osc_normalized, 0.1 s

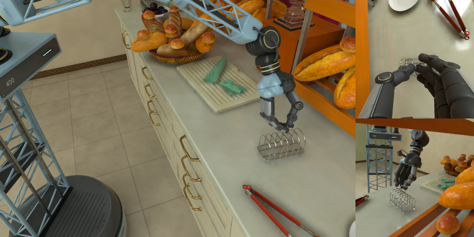R 1035 91 137, 38 -36 -85, -90 -37 -24, 0, tips 0 -11 175, 30 17 178, 0 10 178, -30 17 178. Camera 860 -654 744, -20 75 -63, 98 21 -6

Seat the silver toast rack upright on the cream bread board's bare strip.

[-0.005, 0.006, 0.063, 0.000, 0.000, 0.000, 0.99, 0.000, 0.000, 0.000, 0.000, 0.000, 0.000, 0.000, -0.012, -0.006, 0.000, 0.000, 0.000]
